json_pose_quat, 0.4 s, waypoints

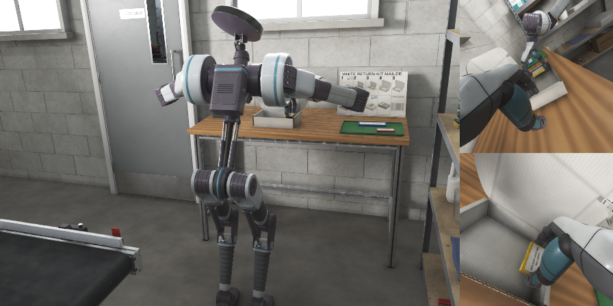R 747 -89 895, 2 1 -100, 100 -6 1, 80, tips 21 7 153, 30 107 155, 6 108 155. L 769 225 954, -1 -27 -96, 2 96 -27, 61, tips 21 -17 153, 30 -98 154, 5 -99 154. Base. Camera -1723 -639 1519, 88 34 -33, 34 -94 -5
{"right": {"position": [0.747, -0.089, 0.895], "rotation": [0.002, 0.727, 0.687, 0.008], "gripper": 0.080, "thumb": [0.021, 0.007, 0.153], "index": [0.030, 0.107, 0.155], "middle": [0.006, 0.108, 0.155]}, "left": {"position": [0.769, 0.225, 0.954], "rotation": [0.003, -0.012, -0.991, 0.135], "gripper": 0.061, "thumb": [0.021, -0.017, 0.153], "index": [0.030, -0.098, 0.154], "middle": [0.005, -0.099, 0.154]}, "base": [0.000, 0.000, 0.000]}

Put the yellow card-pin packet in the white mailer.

{"right": {"position": [0.749, -0.090, 0.848], "rotation": [0.003, 0.726, 0.688, 0.010], "gripper": 0.065, "thumb": [0.022, 0.016, 0.153], "index": [0.030, 0.102, 0.155], "middle": [0.006, 0.106, 0.154]}, "left": {"rotation": [0.004, -0.017, -0.991, 0.135], "index": [0.030, -0.099, 0.154]}}
